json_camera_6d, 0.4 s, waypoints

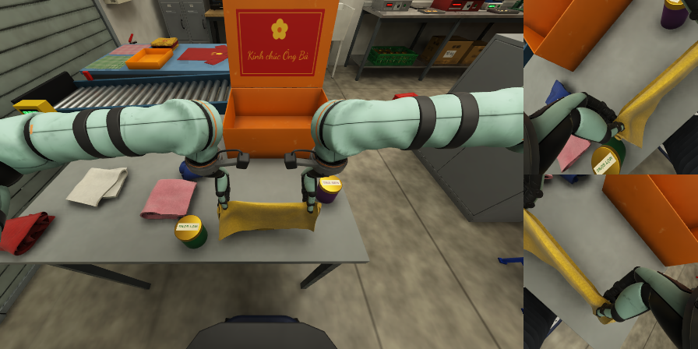R 109 69 408, 0 96 29, 0 -29 96, 2, tips 13 24 106, 18 39 104, 3 38 105. L -92 70 408, 0 96 28, 0 28 -96, 0, tips 21 -36 103, 19 -52 105, 6 -44 104. Base. Head 0 36. Camera 473, 0 -64 -77
{"right": {"position": [0.109, 0.069, 0.408], "rotation": [-1.000, 0.000, 0.000, 0.000, -0.285, 0.958], "gripper": 0.002, "thumb": [0.013, 0.024, 0.106], "index": [0.018, 0.039, 0.104], "middle": [0.003, 0.038, 0.105]}, "left": {"position": [-0.092, 0.070, 0.408], "rotation": [1.000, -0.004, -0.001, 0.000, 0.285, -0.959], "gripper": 0.000, "thumb": [0.021, -0.036, 0.103], "index": [0.019, -0.052, 0.105], "middle": [0.006, -0.044, 0.104]}, "base": [0.000, 0.000, 0.000], "head": [0.001, 0.621]}

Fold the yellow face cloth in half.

{"right": {"position": [0.109, 0.065, 0.429], "rotation": [-1.000, -0.001, 0.001, 0.001, -0.225, 0.974], "gripper": 0.000, "thumb": [0.019, 0.071, 0.079], "index": [0.014, 0.014, 0.088], "middle": [0.005, 0.025, 0.096]}, "left": {"position": [-0.092, 0.065, 0.429], "rotation": [1.000, -0.003, -0.003, -0.002, 0.217, -0.976], "gripper": 0.000, "thumb": [0.019, -0.068, 0.081], "index": [0.016, -0.026, 0.092], "middle": [0.004, -0.034, 0.098]}, "base": [0.000, 0.000, 0.000], "head": [0.001, 0.621]}
